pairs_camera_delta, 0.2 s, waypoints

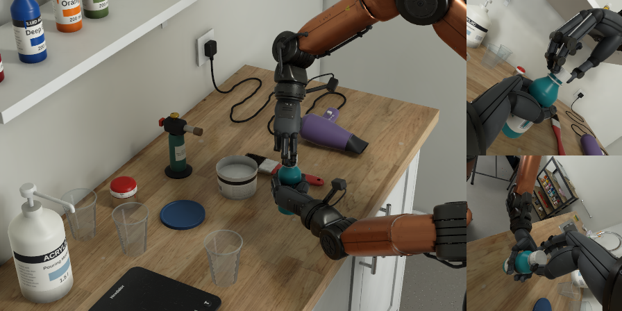R 118 1 1601, 2 84 55, -21 54 -81, 24, tips 12 20 105, 20 56 106, 5 57 106, -9 34 53. L 122 39 1656, 8 -57 82, 100 4 -7, 15, tips 13 -24 103, 17 -55 104, 4 -48 104, -10 -51 100. Camera 1085, -2 -84 -54

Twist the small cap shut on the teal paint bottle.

R: position x=+0 y=+0 z=+0 rotation rx=+0.5 ry=+22.0 rz=+14.4 grip=-15 thumb thumb_x=+1 thumb_y=+10 thumb_z=-2 index index_x=-1 index_y=-4 index_z=-1 middle middle_x=+0 middle_y=-7 middle_z=-2 ring ring_x=+0 ring_y=+0 ring_z=-1 | L: position x=+0 y=-1 z=+0 rotation rx=-0.1 ry=-0.1 rz=+0.0 grip=-14 thumb thumb_x=+2 thumb_y=-15 thumb_z=-4 index index_x=+0 index_y=+10 index_z=-2 middle middle_x=+0 middle_y=+1 middle_z=+0 ring ring_x=-1 ring_y=+1 ring_z=+0
